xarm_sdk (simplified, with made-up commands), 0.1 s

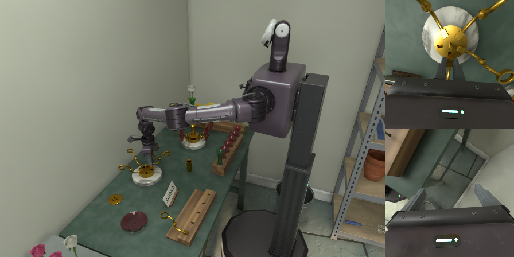R 380 -535 89, 26 27 -93, 71 -71 0, 110. L 575 299 99, 0 0 -100, 44 -90 0, 13. Base. Camera -219 1188 984, 44 -74 -51, -87 -50 -3
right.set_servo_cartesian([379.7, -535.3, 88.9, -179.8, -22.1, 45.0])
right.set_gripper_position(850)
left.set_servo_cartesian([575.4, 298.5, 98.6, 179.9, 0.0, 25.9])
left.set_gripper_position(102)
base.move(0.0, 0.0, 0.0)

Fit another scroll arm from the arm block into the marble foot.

right.set_servo_cartesian([379.6, -535.0, 89.1, -179.8, -22.1, 45.0])
left.set_servo_cartesian([575.7, 298.1, 89.8, 180.0, 0.0, 25.4])
left.set_gripper_position(56)
